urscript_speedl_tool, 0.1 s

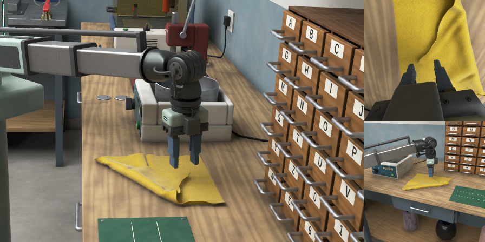R 38 545 1283, 4 100 2, -91 4 -42, 41. Camera 595, 2 33 94, 100 -6 0

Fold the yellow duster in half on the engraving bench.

speedl(in_tool([0.000, 0.001, 0.065, 0.00, 0.00, 0.00]), a=5)
rq_move(145)
